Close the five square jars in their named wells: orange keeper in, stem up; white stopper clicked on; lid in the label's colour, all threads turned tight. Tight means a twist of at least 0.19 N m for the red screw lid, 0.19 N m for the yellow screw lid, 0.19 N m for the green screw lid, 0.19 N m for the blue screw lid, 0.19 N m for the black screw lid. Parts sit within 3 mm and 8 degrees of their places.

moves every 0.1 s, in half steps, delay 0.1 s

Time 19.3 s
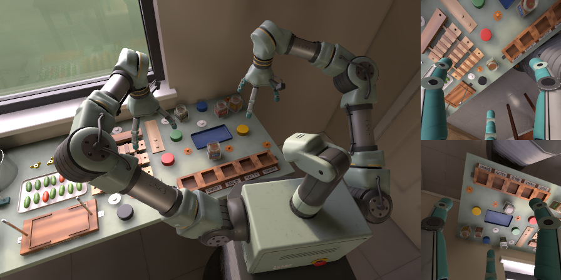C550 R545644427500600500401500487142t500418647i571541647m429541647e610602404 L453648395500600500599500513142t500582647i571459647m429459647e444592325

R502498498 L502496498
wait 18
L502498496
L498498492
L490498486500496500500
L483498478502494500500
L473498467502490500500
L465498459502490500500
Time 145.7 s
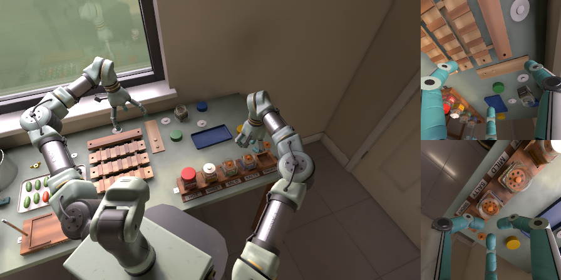C550 R546695413501600500446501584025t500479632i517510632m482510632e561636343 L412691453520598494437517575129t500573647i562464647m437464647e367642394

L424576568478390501500e529528527
L447566549484414502500
L469558529488440502500
L490538512494468500500
hold
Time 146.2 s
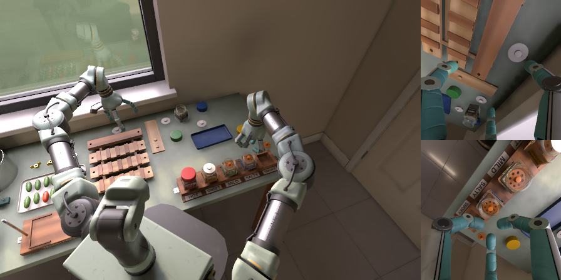C550 R546695413501600500446501584025t500479632i517510632m482510632e561636343 L401706463523597494406524523129t500573647i562464647m437464647e371648397

hold
hold
hold
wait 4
L504512494500500502500
L508530492
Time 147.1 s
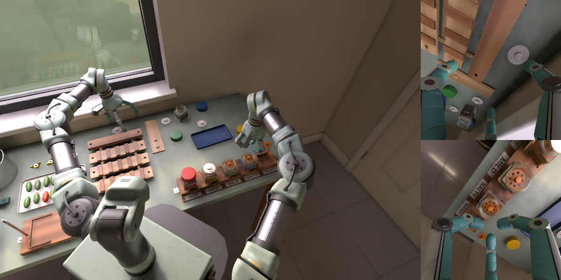C550 R546695413501600500446501584025t500479632i517510632m482510632e561636343 L401706463523597495405524522129t500573647i562464647m437464647e371648397

L512546492
L512548492
L510540494
L508530494
L506516496
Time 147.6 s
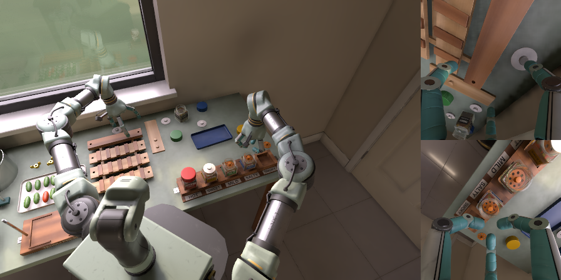C550 R546695413501600500446501584025t500479632i517510632m482510632e561636343 L403716463522597495405523522129t500573647i562464647m437464647e371653397

L504506496502500502500
L502498496
hold
hold
L498496496
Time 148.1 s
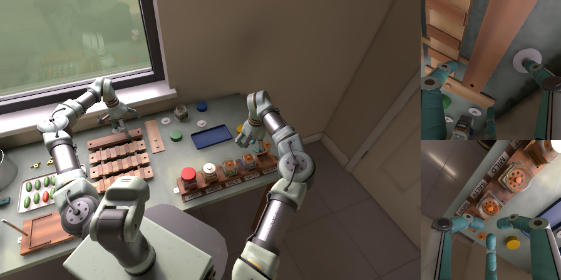C550 R546695413501600500446501584025t500479632i517510632m482510632e561636343 L404718463521598495405522522129t500573647i562464647m437464647e371653397

L490498492
L478500485
L470502481
L465502479
L465502479
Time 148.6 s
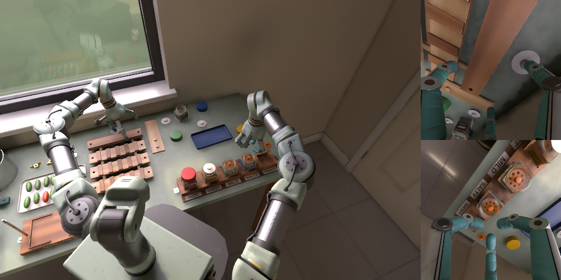C550 R546695412501600500446501584025t500479632i517510632m482510632e561636343 L400718460521598496405522522129t500572647i562464647m437464647e367653395

L463502479
L463502477
L463500477
L465500477
L465500477t500502499
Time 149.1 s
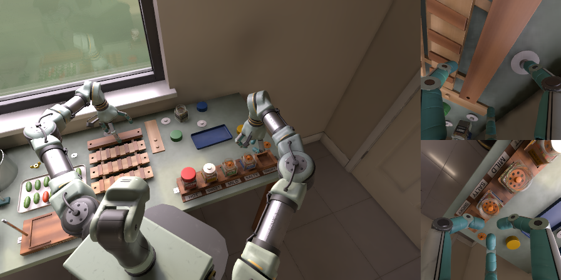C550 R546695412501600500446501584025t500479632i517510632m482510632e561636343 L392718457521598496405521522128t500572647i562464647m437464647e361654390

L465500479
L463502479
L463500479
L463500477
L465500477
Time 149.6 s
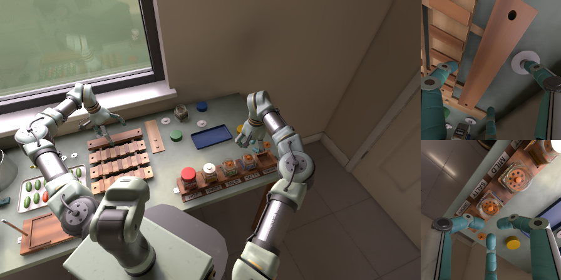C550 R546695412501600500446501584025t500479632i517510632m482510632e561636343 L383718452521598496405521522129t500573646i562464647m437464647e357655386

L465500477
L465500479t500502500
L463500479
L463500479
L465500477
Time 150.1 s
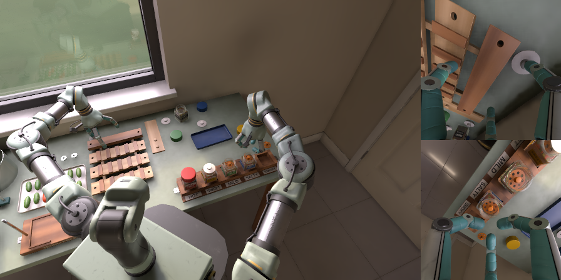C550 R546695412501600500446501584025t500479632i517510632m482510632e561636343 L376718449521598496405521522129t500573646i562464647m437464647e352656382

L465500477
L465500477t500501501
L463500479
L463500479
L463502479t500501500
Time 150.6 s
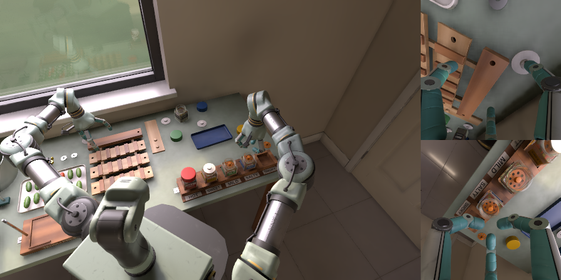C550 R546695412501600500446501584025t500479632i517510632m482510632e561636343 L368718445520598496405521522129t500573647i562464647m437464647e349657377

L463502477
L465500477
L465500477t500502499
L467500479
L472500483
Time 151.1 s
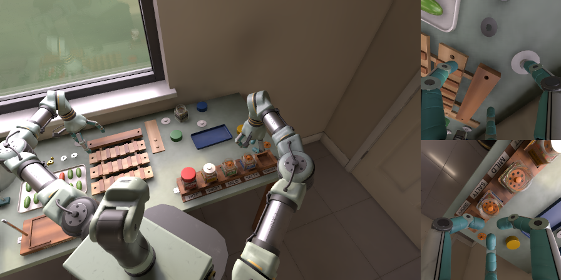C550 R546695412501600500446501584025t500479632i517510632m482510632e561636343 L361718441521598496405521522129t500573647i562464647m437464647e345658373

L482500488
hold
hold
hold
L494482496
L488464498500498500500
